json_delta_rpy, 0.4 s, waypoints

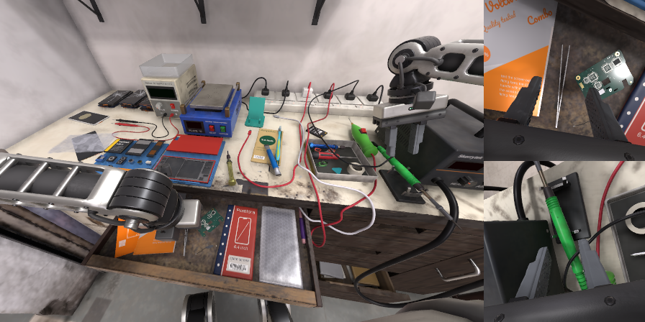R 369 -453 165, -41 -20 -89, 27 91 -32, 34. L 309 105 38, 23 0 -97, -11 -99 -2, 54. Base. Head -8 45. Camera 120 -11 432, 70 -10 -71, -14 -99 0

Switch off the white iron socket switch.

{"right": {"position": {"x": 37.8, "y": 6.2, "z": 48.3}, "rotation": {"roll": -8.4, "pitch": -15.1, "yaw": -21.6}, "grip": 0.00}, "left": {"position": {"x": -2.3, "y": -14.2, "z": 3.8}, "rotation": {"roll": 2.5, "pitch": 7.1, "yaw": -22.6}, "grip": 0.54}, "base": {"forward": -0.1, "left": 0.0, "turn_left": 0.0}}
